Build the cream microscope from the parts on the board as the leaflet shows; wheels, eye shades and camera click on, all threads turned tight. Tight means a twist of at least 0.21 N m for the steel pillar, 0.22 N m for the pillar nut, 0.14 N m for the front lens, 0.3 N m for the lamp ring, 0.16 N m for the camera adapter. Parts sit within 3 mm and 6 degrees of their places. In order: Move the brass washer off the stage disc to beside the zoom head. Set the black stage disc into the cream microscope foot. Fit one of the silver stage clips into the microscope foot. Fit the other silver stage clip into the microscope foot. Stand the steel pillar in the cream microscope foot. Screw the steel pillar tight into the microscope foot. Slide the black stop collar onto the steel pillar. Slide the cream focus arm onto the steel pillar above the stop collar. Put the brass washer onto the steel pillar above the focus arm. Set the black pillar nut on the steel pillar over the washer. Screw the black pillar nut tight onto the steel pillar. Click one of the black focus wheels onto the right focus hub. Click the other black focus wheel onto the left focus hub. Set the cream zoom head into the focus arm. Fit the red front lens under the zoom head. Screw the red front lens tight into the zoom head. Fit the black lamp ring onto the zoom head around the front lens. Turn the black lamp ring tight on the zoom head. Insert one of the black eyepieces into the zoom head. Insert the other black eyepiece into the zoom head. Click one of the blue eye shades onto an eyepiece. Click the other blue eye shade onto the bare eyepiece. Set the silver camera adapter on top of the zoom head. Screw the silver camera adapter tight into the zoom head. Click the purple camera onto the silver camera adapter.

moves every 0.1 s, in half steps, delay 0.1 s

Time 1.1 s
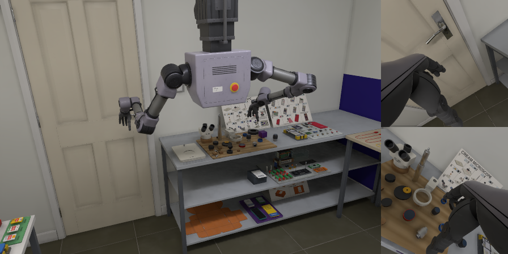C519 R604656728500600500469500595096t515488623i526605624m505606625r484606622l460602603e660582644 L383656710500600500531500405096t515512623i526395624m505394625r484394622l460398603e430626619

hold
R496496501500494498500 L505496497500506502500
R489490504501486496500 L510490490499514504500
R478480506504470491500 L520480480498530510500
R469472510507456485500 L530472471497544514500
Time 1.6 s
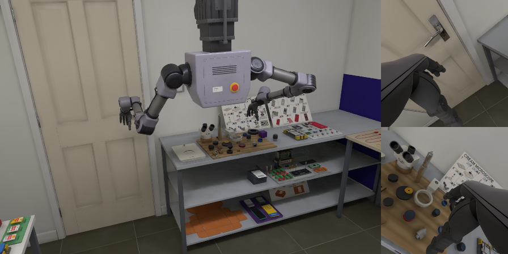C519 R602654729504600502458500591096t515488623i526605624m505606625r484606622l460602603e660582645 L385654708496600500519500402096t515512623i526395624m505394625r484394622l460398603e429626616

R465466511507446483500 L536466464498554518500
R459462510507442483500 L538462461498558518500
R465462511507442483500 L540462463496558518500
R463462511507442483500 L538462463496558518500
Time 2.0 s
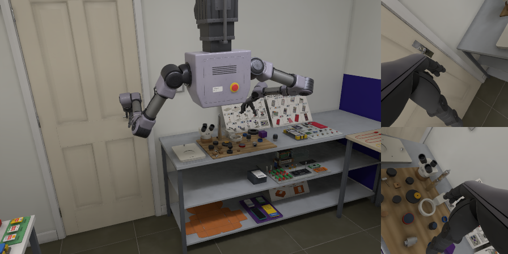C519 R594646732514598511425503566096t515488623i526605624m505606625r484606622l460602603e657588648 L393646700482598503478498402096t515512623i526395624m505394625r484394622l460398603e424625607

R463460513509442484500 L540462461496560518500
R463462511509442486500 L539462459497560516500
R465462509509440484500 L539462459497560516500
R465460509509440484500 L539462459496560518500
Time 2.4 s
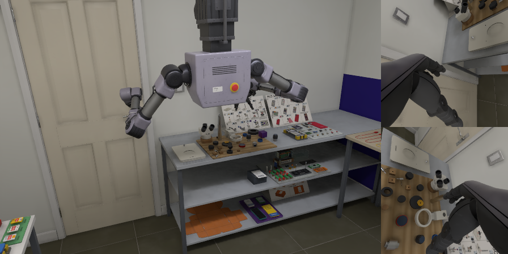C519 R586638735517595526404510527096t515488623i526605624m505606625r484606622l460602603e649601653 L401638692471595511438491422096t515512623i526395624m505394625r484394622l460398603e417621598

R467462510509442486500 L538464461496558518500
R469462512507444483500 L538464463497556516500
R474470509507454485500 L531468467497548514500
R480480506504468491500 L519478477498534510500
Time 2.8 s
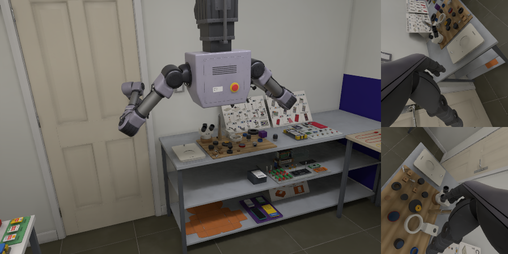C519 R579630737514591538403520487096t515488623i526605624m505606625r484606622l460602603e635612663 L409630685465591523415479452096t515512623i526395624m505394625r484394622l460398603e411615593

R493488505501482494500 L513490486497518504500
L505496495498506500500
R498500500500500500500
L500500500500500500500
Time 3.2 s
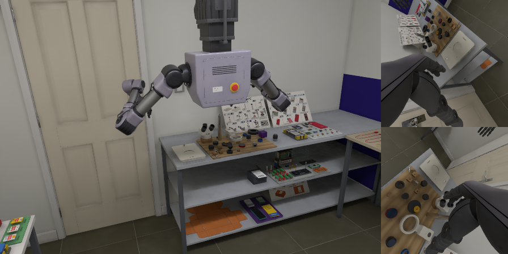C519 R578628738513591540405523480096t515488623i526605624m505606625r484606622l460602603e631614665 L410628683466591525411477460096t515512623i526395624m505394625r484394622l460398603e410614593

R500500500
hold
B500505506
B498517521
B496531539
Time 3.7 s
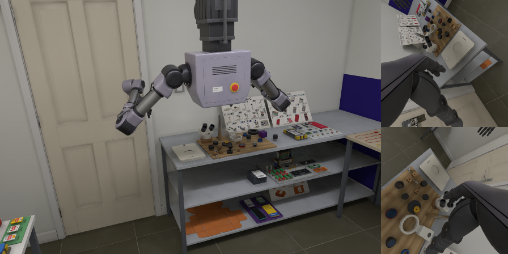C519 R575628738513591540405523479096t515488623i526605624m505606625r484606622l460602603e627614667 L408629681465591524412477459096t515512623i526395624m505394625r484394622l460398603e407614588

B494542551
B493546555
B494543552
B496532539
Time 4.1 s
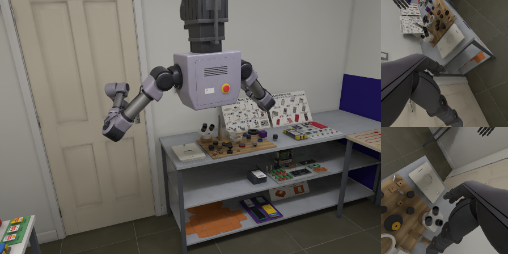C519 R537628734506591542409523464096t515488623i526605624m505606625r484606622l460602603e598614672 L381628653462591519419477446096t515512623i526395624m505394625r484394622l460398603e394614560

B498515519
hold
hold
hold
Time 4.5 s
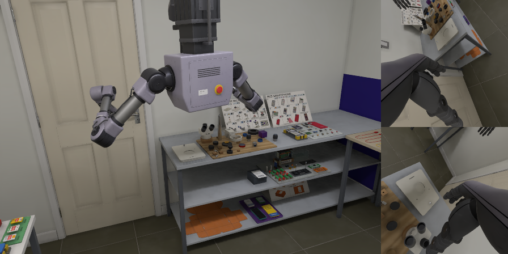C519 R525628732504591542411523460096t515488623i526605624m505606625r484606622l460602603e593614673 L373628642461591517422477442096t515512623i526395624m505394625r484394622l460398603e392614554

hold
hold
hold
Rm500497500
Rm500480498r501487501l501497502
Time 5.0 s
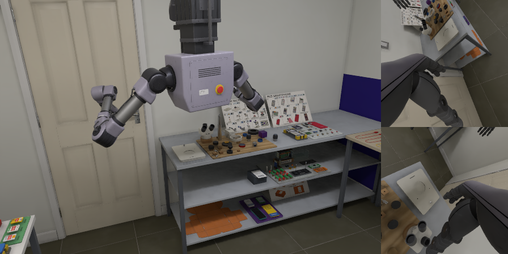C519 R525628732504591542411523460096t515488623i526605624m505606625r484606622l460602603e593614673 L373628643461591517422477442096t515512623i526395624m505394625r484394622l460398603e392614554

Rm500453483r503461494l505476506
Ri500499500m500444459r505439468l512445493
Rm500459454r504448450l512440464
Rm500483466r501474452l507462452
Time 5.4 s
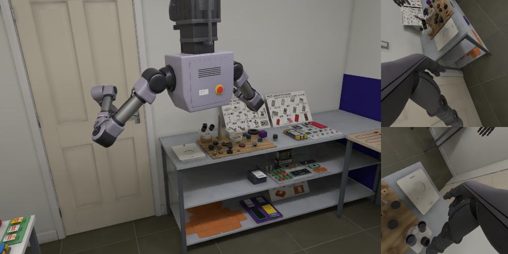C519 R525628732504591542411523460073t515488623i526604625m505547589r489545594l472548597e593614673 L373628643461591517422477442096t515512623i526395624m505394625r484394622l460398603e392614554

Rl502488466
Rl500500487
Rt500501500i500498501m500500499l500501495
R505512503498506502500t500504501i499492501r500500499
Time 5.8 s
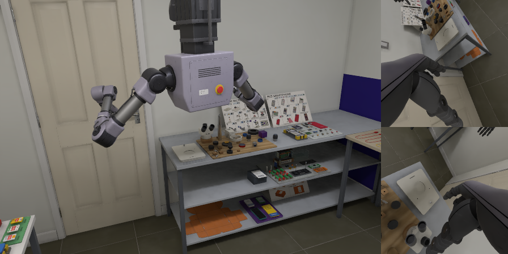C519 R525628732504591542411523460071t515488623i526604625m505543575r489540567l473537562e593614673 L373628643461591517422477442096t515512623i526395624m505394625r484394622l460398603e392614554

R513528509497516504500t500507501i499488501
R525554517494532507500t500509501i499487500
R536580524489548512500t500510501i499489495
R543592527489558514500t500510498i499490491
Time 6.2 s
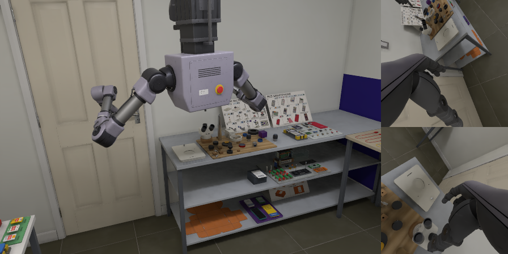C519 R530639735508593535403516480053t515498624i524588625m505543575r489540566l473538559e599613668 L373628643461591517422477442096t515512623i526395624m505394625r484394622l460398603e392614554

R547598530489560514500t500511493i499490487
R547600530491560514500t500511488i500495492
R547600530491560514500t500511486i500497493
R547598530489560514500t500506495i500499499
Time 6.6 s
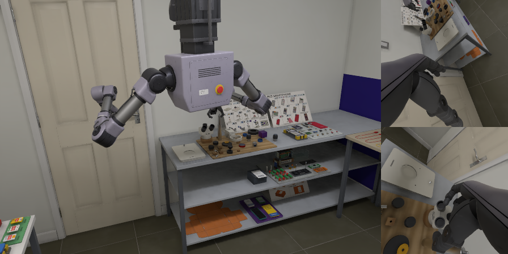C519 R540661742511597522403506524034t515512614i524579613m505543575r489540566l473538559e601617659 L373628642461591517422477442096t515512623i526395624m505394625r484394622l460398603e392614554

R549600532489562516500t500508501i499490495m500500498r500500498l500500499
R549600530491560514500t500500498i500498499m500501500r500501500l500500501
R549600530491560514500t500502499i500498500m500500499r500501500l500500499
R545596529491560514500t500499495i500504500m500500501r500500501l500500501
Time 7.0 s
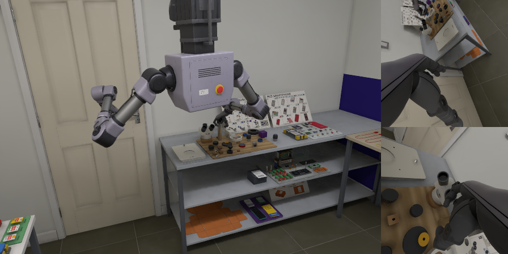C519 R551683748507599509423500564027t515517611i523574610m505544574r489541566l473538560e595623655 L373628642461591516422477442096t515512623i526395624m505394625r484394622l460398603e392614554

R547596530489560512500
R538580524492548511500
R527556518494534507500
R514528509498518502500
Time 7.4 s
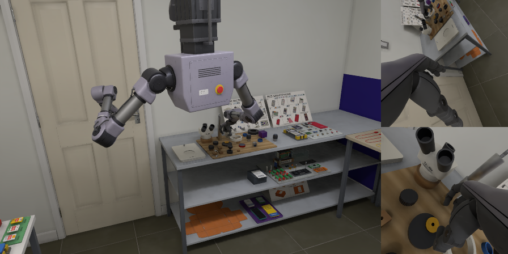C519 R559699753500600500450500587028t516517608i524576609m505543574r489540566l473538560e586628656 L373628643461591517422477442096t515512623i526395624m505394625r484394622l460398603e392614554

R504512503500508500500
R500502500
hold
hold
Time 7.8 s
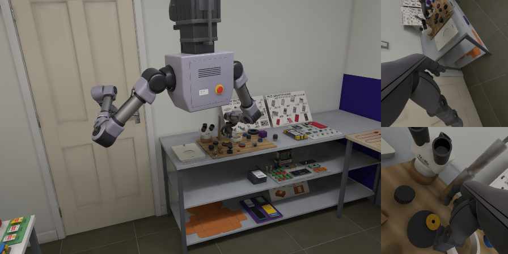C519 R559701753500600500453500588028t516517608i524576609m505543574r489540566l473538560e585628656 L373628643461591517422477442096t515512623i526395624m505394625r484394622l460398603e392614554

hold
hold
hold
R502500500
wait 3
R498514500
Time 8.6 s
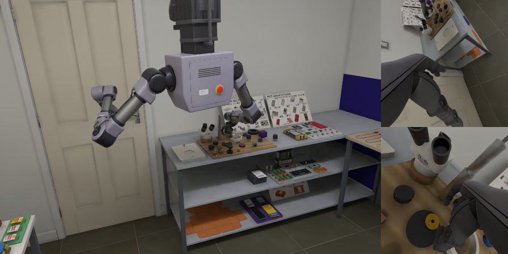C519 R560701753500600500453500588028t516517608i524576609m505543574r489540566l473538560e585628656 L373628643461591517422477442096t515512623i526395624m505394625r484394622l460398603e392614554

R498528500
R498534500
R500536500
R500534500
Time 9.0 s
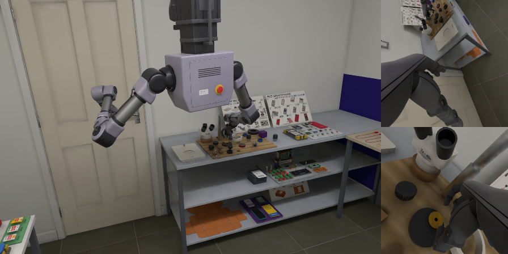C519 R559707753500600500453500588028t516517608i524576609m505543574r489540566l473538560e581630658 L373628643461591516422477442096t515512623i526395624m505394625r484394622l460398603e392614554

R500526500
R498512500
hold
R500500500
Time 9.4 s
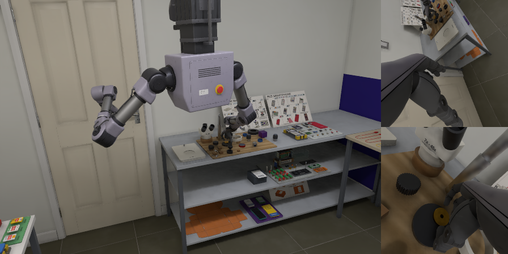C519 R559711753500600500453500588028t516517608i524576609m505543574r489540566l473538560e579630659 L373628643461591517422477442096t515512623i526395624m505394625r484394622l460398603e392614554

hold
hold
R500504500
R500508500
R500508500
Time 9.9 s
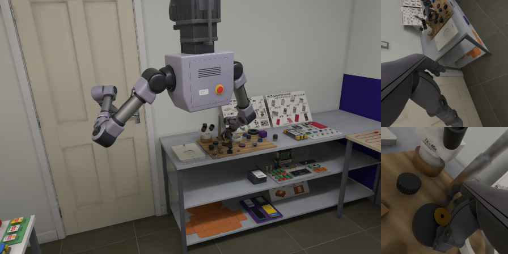C519 R559712753500600500453500588028t516517608i524576609m505543574r489540566l473538560e578630659 L373628643461591517422477442096t515512623i526395624m505394625r484394622l460398603e392614554

R502506500
R502504500
hold
hold
